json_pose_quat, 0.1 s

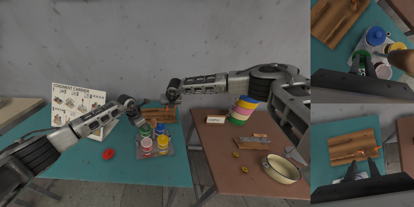R 602 -215 155, 43 -7 -90, -16 -99 0, 32. L 516 -53 108, 10 -35 -93, -96 -28 0, 16. Base. Camera 122 -18 558, 78 -18 -59, -23 -97 0
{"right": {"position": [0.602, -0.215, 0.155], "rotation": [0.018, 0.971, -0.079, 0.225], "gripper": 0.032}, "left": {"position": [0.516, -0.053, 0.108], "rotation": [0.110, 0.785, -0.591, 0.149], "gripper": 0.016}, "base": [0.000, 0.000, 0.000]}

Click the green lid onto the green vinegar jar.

{"right": {"position": [0.604, -0.215, 0.153], "rotation": [0.018, 0.971, -0.079, 0.223]}, "left": {"position": [0.515, -0.052, 0.104], "rotation": [0.110, 0.786, -0.591, 0.142], "gripper": 0.008}}
